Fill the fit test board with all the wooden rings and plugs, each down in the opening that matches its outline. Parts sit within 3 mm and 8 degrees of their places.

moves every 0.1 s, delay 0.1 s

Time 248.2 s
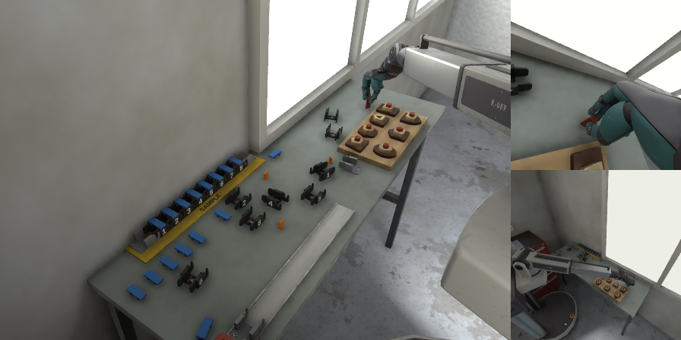C538 R602683583500600499466500594010t515534622i524559622m507558623r492531578l482532570e618625535

Rt501513495i499498499m499494497r500499496l501500497
Rt502520492i498493498m499490495l502499496
Ri498491498r500499496
Rt501512496m500493497r500499496l502499496
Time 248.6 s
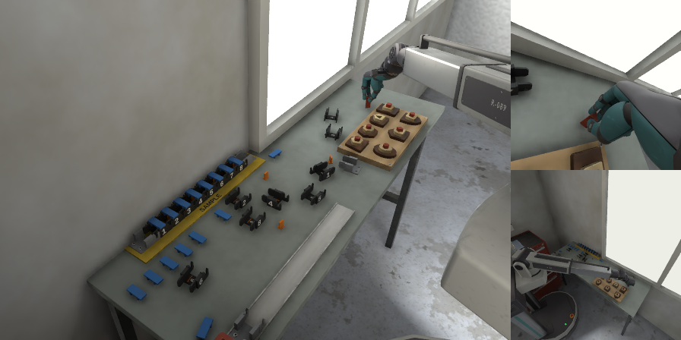C538 R602683583500600499466500594003t516539620i523561622m506555622r492530575l483532567e618625535

Rt500508497i499493498m500495498r500499496l501499496
Rr500499496l501499496
R500499500t499509496m500496498r500499496l501499496
R500493500r500499496l501500497
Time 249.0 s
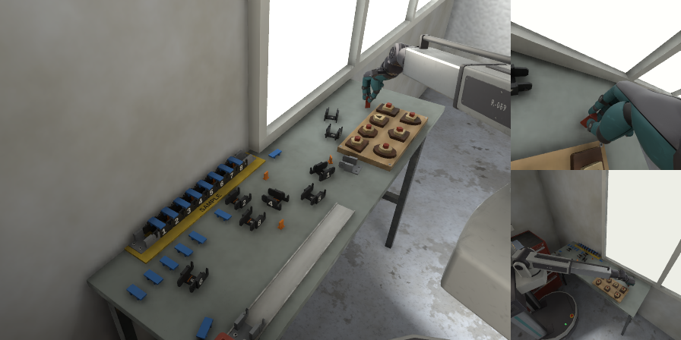C538 R602683583500600499466500594004t516539621i523560622m506555622r492529571l484530562e618625535

R500486500i499493498r500499496
R500479497500499500500r500499496l500501498
R500475493499497500500
R500473483498492499500
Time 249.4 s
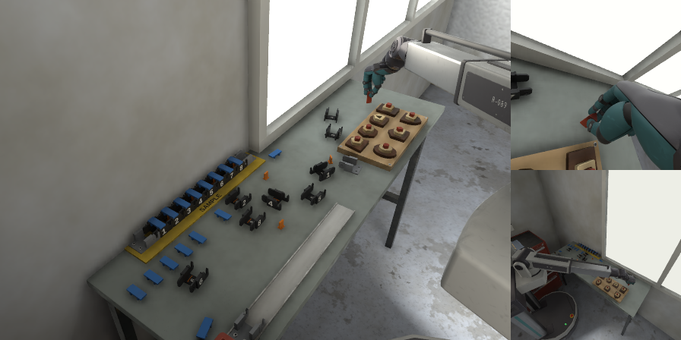C538 R603676582500600499465500594004t516539620i524560622m506555622r492528568l484530559e618621534

R501473473497487499500t498510497r500500497l500500499
R502480463496482498500t498511496m499495498
R503490457496479498500t499513495i498492498m499494498
R503497459496480498500t500515494i498491498m499493497r500501498
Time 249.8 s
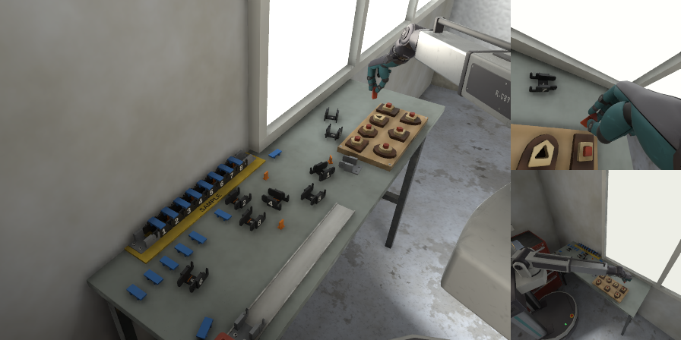C538 R603667570503600495447505584004t515539621i524560622m506555622r492528565l483531557e621611527

R502502465496483498500t500515493i498490497m500492496
R501506472496486498500t500516493i498489497m500492496
R501507478497489499500m500491496r499501498
R501508485498492499500
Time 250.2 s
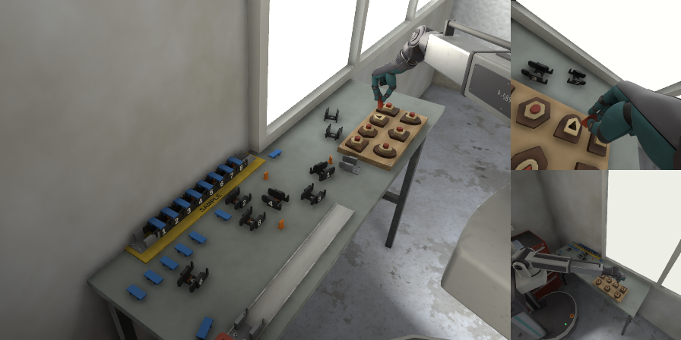C538 R605668555507599492428511569003t515539621i524559622m506555622r492529565l483531557e624609519

R500509491499495499500t499513495i499492498m500493497
R500507496t499509497i499496499m500496499
R500503499499500500500t499508497
Rt498507498i499497500m500497499
